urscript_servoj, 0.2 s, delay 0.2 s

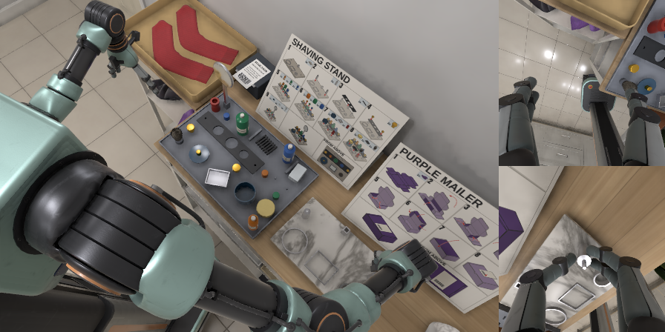R joints -1 48 51 56 -64 123, 323 -644 66, 0 0 -100, -90 -44 0, 16, tips 0 -17 145, 12 14 146, -12 19 147. L joints 14 -1 92 -1 -106 90, 491 230 189, 0 0 -100, 0 -100 0, 126, tips 0 75 145, 12 -74 147, -12 -74 147. Torso joints 918. Base. Camera 62 -400 1032, 36 20 -91, 47 -88 0
servoj([-0.0197, 0.8426, 0.8926, 0.9743, -1.1168, 2.1440]) # right
rq_move(222) # right
set_thumb([0.000, -0.017, 0.145]) # right
set_index([0.012, 0.014, 0.146]) # right
set_middle([-0.012, 0.019, 0.147]) # right
servoj([0.2483, -0.0162, 1.6062, -0.0157, -1.8547, 1.5704]) # left
rq_move(0) # left
set_thumb([0.000, 0.075, 0.145]) # left
set_index([0.012, -0.074, 0.147]) # left
set_middle([-0.012, -0.074, 0.147]) # left
set_torso([0.918])
set_base([0.000, 0.000, 0.0000])

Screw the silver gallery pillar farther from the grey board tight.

servoj([-0.0176, 0.8424, 0.8881, 0.9769, -1.1193, 2.1395]) # right
rq_move(203) # right
set_thumb([0.000, -0.021, 0.146]) # right
set_index([0.012, 0.020, 0.146]) # right
set_middle([-0.012, 0.021, 0.146]) # right
servoj([0.2493, -0.0183, 1.6051, -0.0181, -1.8548, 1.5702]) # left
set_base([0.000, 0.000, 0.0004])
